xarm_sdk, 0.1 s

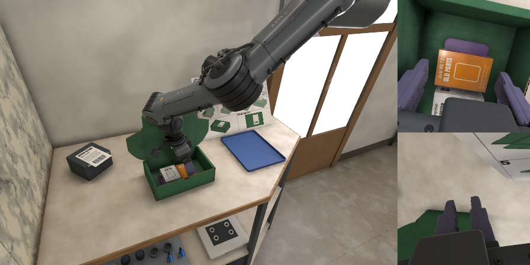R 392 -109 965, 37 22 -90, -80 -41 -43, 20. L 398 140 860, -22 -13 -97, -52 86 0, 90. Base. Camera 308 797 1449, 5 -83 -56, -100 -8 3
right.set_servo_cartesian([392.4, -108.5, 965.0, -154.3, 1.5, -62.4])
right.set_gripper_position(185)
left.set_servo_cartesian([397.9, 140.1, 860.2, -179.9, -14.9, -148.9])
left.set_gripper_position(818)
base.move(0.0, 0.0, 0.0)

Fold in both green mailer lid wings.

right.set_servo_cartesian([379.7, -102.2, 968.0, -154.8, 0.7, -60.4])
left.set_servo_cartesian([402.6, 144.1, 904.3, -179.4, -13.4, -144.0])
left.set_gripper_position(456)
base.move(0.0, 0.1, 0.0)
